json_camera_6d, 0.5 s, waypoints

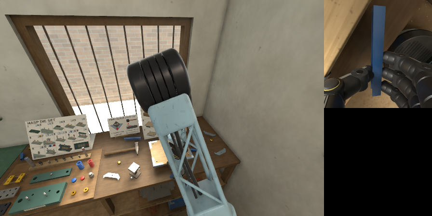R 88 418 813, -1 83 55, 71 39 -58, 7, tips 0 -16 175, 30 14 178, 0 14 177, -30 15 177. Base. Head -12 33. Camera 870, 0 -83 -55
{"arm": {"position": [0.088, 0.418, 0.813], "rotation": [0.701, -0.390, 0.597, 0.713, 0.392, -0.581], "gripper": 0.007, "thumb": [0.000, -0.016, 0.175], "index": [0.030, 0.014, 0.178], "middle": [0.000, 0.014, 0.177], "ring": [-0.030, 0.015, 0.177]}, "base": [0.000, 0.000, 0.000], "head": [-0.211, 0.584]}

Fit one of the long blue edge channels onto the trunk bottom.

{"arm": {"position": [0.088, 0.423, 0.816], "rotation": [0.702, -0.388, 0.597, 0.712, 0.395, -0.581], "gripper": 0.000, "thumb": [0.000, -0.001, 0.169], "index": [0.030, 0.005, 0.174], "middle": [0.000, 0.004, 0.174], "ring": [-0.030, 0.006, 0.174]}, "base": [0.000, 0.000, 0.000], "head": [-0.212, 0.584]}
